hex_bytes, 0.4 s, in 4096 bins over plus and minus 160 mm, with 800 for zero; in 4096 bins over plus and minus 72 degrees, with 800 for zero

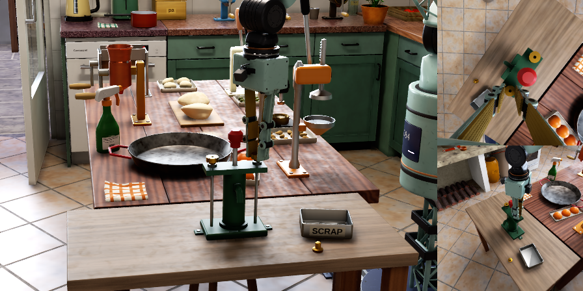R 107 581 1744, 0 100 0, -63 0 78, 29. Camera 1562, 0 31 95, 100 -1 0

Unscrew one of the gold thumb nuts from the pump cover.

800800800801800720C41
